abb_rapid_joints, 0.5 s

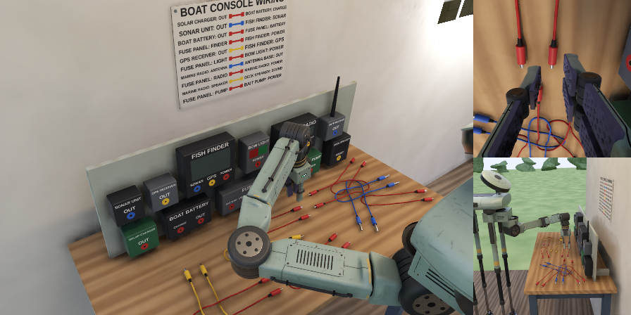R joints -48 87 72 111 -97 -96 32, 691 -96 87, 6 -20 -98, 99 -9 8, 23. Torso joints 619. Base. Camera 52 596 853, 67 -48 -56, -58 -82 1
MoveAbsJ [-47.5,87.5,71.6,110.8,-96.5,-96.2,31.8], vmax, fine, tool0;
g_MoveTo 23.0;
Set_torso [619.2];
Set_base [0.0,0.0,0.0];

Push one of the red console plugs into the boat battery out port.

MoveAbsJ [-47.6,85.0,73.0,109.5,-94.7,-95.2,39.1], vmax, fine, tool0;
Set_base [-0.1,0.0,0.0];
